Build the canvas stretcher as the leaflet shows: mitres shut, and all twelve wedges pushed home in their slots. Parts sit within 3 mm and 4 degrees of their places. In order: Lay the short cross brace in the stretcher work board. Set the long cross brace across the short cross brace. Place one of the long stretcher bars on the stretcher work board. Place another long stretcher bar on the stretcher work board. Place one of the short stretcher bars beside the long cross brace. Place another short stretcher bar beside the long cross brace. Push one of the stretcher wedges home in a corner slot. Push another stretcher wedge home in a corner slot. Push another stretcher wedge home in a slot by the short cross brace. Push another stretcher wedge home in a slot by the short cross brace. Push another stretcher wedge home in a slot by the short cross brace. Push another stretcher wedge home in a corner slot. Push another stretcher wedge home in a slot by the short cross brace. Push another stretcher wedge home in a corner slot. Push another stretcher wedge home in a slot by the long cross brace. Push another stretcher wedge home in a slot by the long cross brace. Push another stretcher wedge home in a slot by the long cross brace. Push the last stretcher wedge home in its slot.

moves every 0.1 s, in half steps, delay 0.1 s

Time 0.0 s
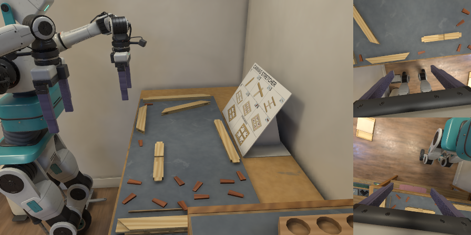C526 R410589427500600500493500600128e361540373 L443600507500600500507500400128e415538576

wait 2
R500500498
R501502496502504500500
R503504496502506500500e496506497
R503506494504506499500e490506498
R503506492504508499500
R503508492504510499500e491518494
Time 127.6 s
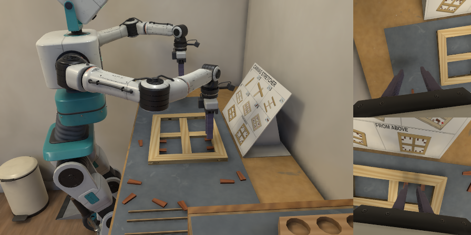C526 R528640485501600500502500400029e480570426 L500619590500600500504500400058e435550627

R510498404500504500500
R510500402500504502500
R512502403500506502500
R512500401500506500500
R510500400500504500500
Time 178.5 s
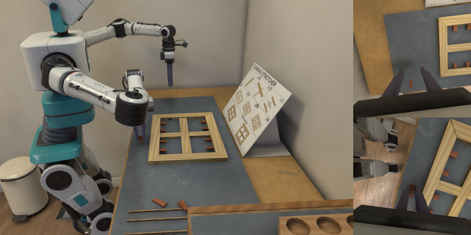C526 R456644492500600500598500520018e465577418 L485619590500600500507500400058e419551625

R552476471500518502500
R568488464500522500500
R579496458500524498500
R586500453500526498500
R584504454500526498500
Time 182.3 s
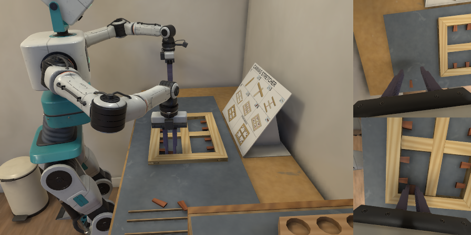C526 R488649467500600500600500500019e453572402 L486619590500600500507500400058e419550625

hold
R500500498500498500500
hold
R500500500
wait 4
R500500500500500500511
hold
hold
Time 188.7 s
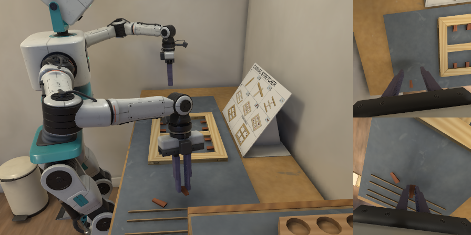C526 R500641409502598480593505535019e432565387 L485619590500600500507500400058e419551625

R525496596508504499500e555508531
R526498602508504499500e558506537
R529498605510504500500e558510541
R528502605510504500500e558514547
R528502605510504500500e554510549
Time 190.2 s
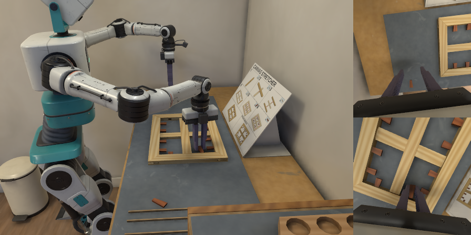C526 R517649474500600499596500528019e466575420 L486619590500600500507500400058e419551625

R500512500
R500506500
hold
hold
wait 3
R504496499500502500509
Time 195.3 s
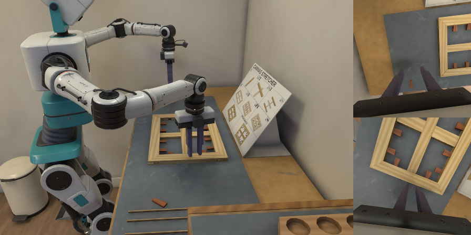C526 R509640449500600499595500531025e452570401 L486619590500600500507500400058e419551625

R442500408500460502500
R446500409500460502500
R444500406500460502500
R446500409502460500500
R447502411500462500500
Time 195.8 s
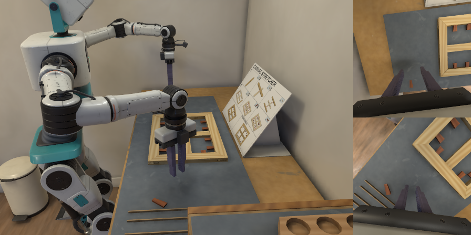C526 R493640423500600500576500565025e429564385 L486619590500600500507500400058e419551625

R453506422500466502500
R463510438500472502500e451488489
R475510459500482502500e469496494
R486508479500490500500e484500497
R494508491
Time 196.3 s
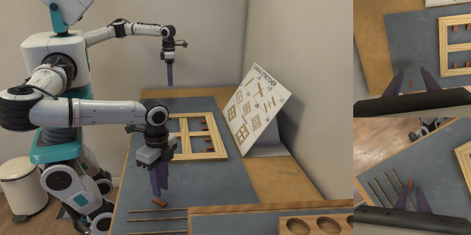C526 R482641404500600500554500584025e412558381 L485619590500600500507500400058e419551625

R499504496
R498502498498500502500
hold
hold
hold
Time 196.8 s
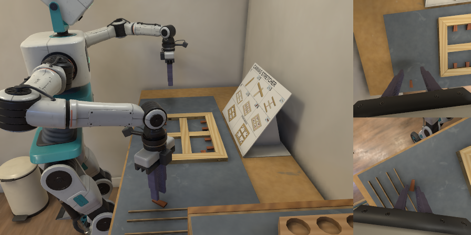C526 R481643403500600500553500585025e411558381 L486619590500600500507500400058e419551625

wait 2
R500508500
R500518500
R502528500
R502534500
R500530500
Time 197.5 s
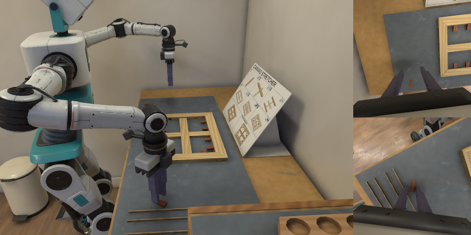C526 R481646403500600500553500585025e412559381 L485619590500600500507500400058e419551625

R500520500
R500510500
hold
hold
R500500500500500500497
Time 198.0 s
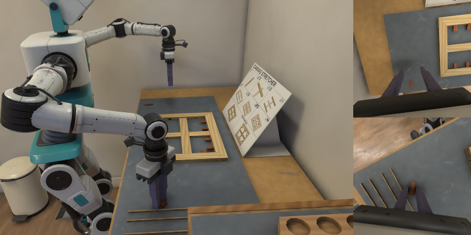C526 R481651403500600500553500585025e414559381 L486619590500600500507500400058e419551625

hold
R500500500500500500496
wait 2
R500500500500500500497
hold
R500500500500500500497
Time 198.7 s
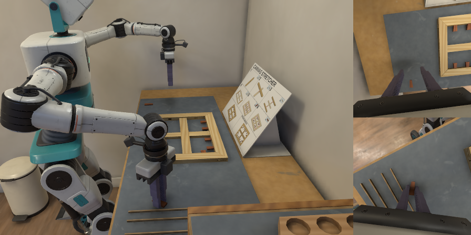C526 R481651403500600500553500585017e414559381 L486619590500600500507500400058e419551625

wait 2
R500498500
R500492500
R500486502
R501482506
R504482513
R505490515
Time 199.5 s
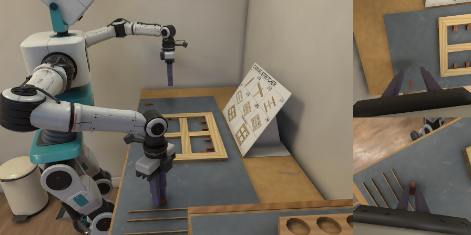C526 R481648404500600500553500585017e413559381 L485619590500600500507500400058e419551625

R505500515
R504512513
R502518511
R501518504
R500512500
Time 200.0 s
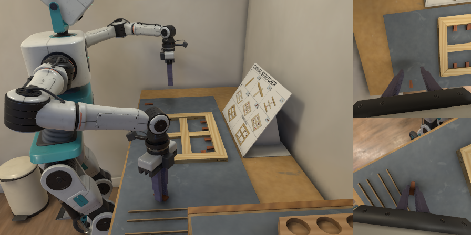C526 R482649408500600500553500585017e415559381 L486619590500600500507500400058e419551625

R500506500
hold
hold
R500500500500500500512
hold
hold
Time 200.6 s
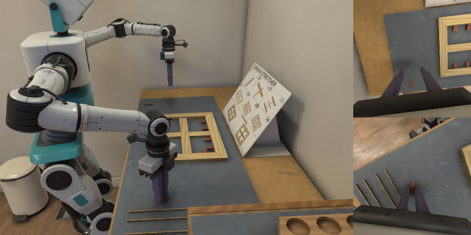C526 R482651408500600500553500585017e416560381 L486619590500600500507500400058e419551625

hold
hold
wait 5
R505500495
R512500492
hold
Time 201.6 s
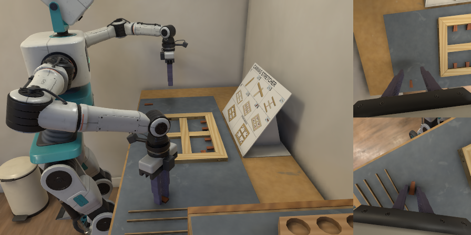C526 R483651407500600500553500585029e416560382 L485619590500600500507500400058e419551625

hold
hold
R500500500500500498485
hold
hold
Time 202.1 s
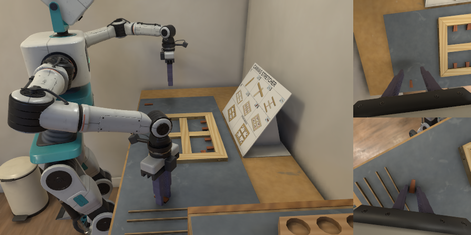C526 R484651407500600500553500585029e417560382 L486619590500600500507500400058e419551625

hold
hold
hold
R500496500
R500488500
R502476502
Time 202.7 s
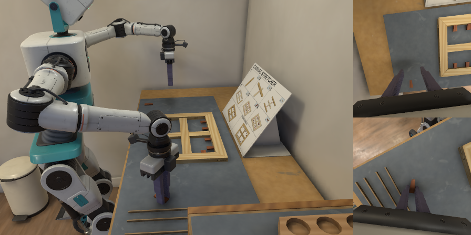C526 R484650407501600500553500585018e416560382 L486619590500600500507500400058e419551625

R501466504500502500500
R503462517500506502500
R510464536500510502500
R514474557500514500500
R518486579500520500500
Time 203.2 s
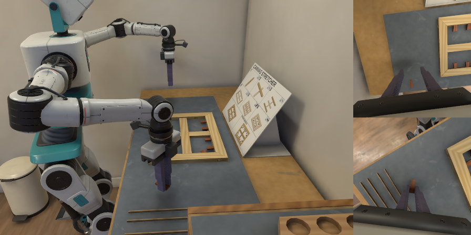C526 R485641413500600500558500582018e417560382 L485619590500600500507500400058e419551625

R523494594502526500500
R524498600502528500500
R524500602500528500500
R526500604500528500500
R526500604502528498500e578518549
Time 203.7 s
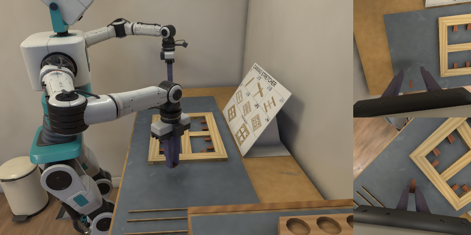C526 R491640439500600500576500565018e434565388 L485619590500600500507500400058e419551625

R526500604502528498500
R526500604502528498500
R524500604502528500500
R524500604500528500500
R526500604500528498500
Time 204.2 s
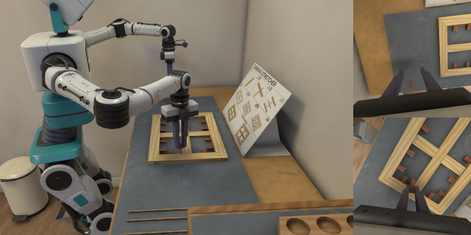C526 R499640469499600500591500542018e455571404 L486619590500600500507500400058e419551625

R526500602500528498500
R524500604502528498500
R524500604502528498500e544502592
R526500602500528500500
R526500602500528500500
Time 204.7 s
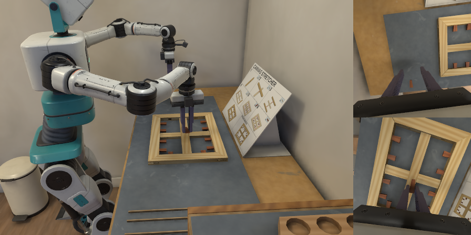C526 R506640498500600500599500515018e471573428 L486619590500600500507500400058e419551625

R524500604502528498500
R524502602503526496500
R525504598500526498500
R521510585500524498500
R516520566500518498500
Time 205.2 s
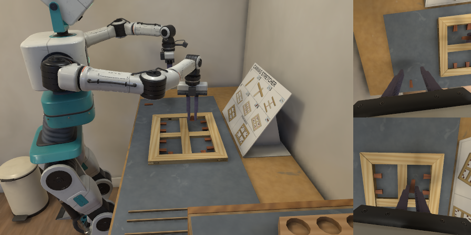C526 R512640526499600500599501489018e476574458 L486619590500600500507500400058e419551625

R512530543502512498500
R508538524502506498500
R504538509
R502532502
R500522500
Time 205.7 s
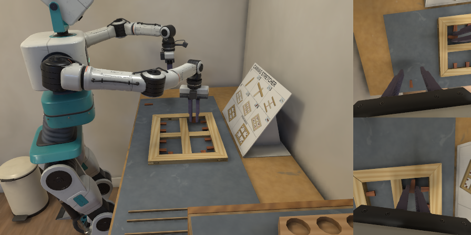C526 R515649535500600501598500481018e475577471 L486619590500600500507500400058e419551625

R500512500
hold
hold
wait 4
R504496499500502500509
R509490498
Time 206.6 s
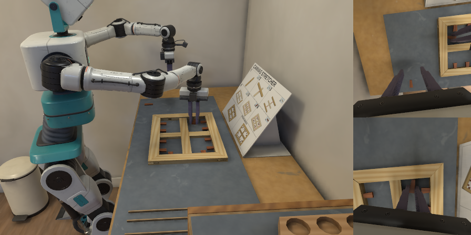C526 R515651535500600501598500481018e474578471 L485619590500600500507500400058e419551625

R506490499
hold
R501498504
hold
R501500504
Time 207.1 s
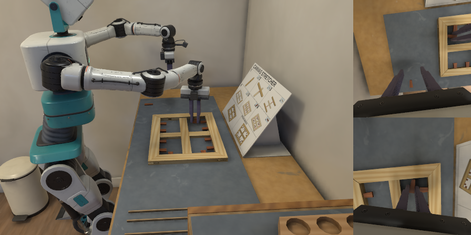C526 R516649535500600501598500480019e474577472 L486619590500600500507500400058e419551625

R501500506500498500509
R501500508
R502500509500498500500
R502500509500496500500
R502500511500494500500
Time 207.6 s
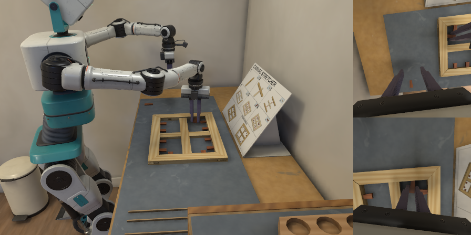C526 R516649537500600501598500482019e474577474 L486619590500600500507500400058e419551625

R502500511500492500500
R502500511500488500500
R504500509500484498500
R504500509500480498500
R503500507500482500500
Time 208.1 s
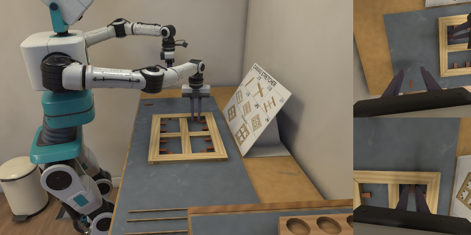C526 R517649539500600501600500494019e473576478 L486619590500600500507500400058e419551625

R501500504500486500500
R502500502500492500500
R501500504500496500500
hold
hold
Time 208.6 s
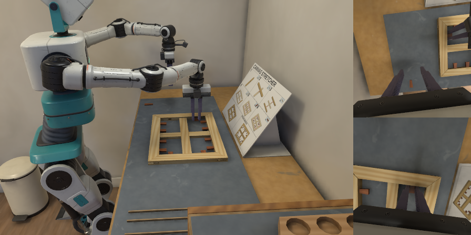C526 R518649541500600501600500503019e472576481 L486619590500600500507500400058e419551625

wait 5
R500500500500500500511 L500500500500500500472
hold
hold
hold
hold
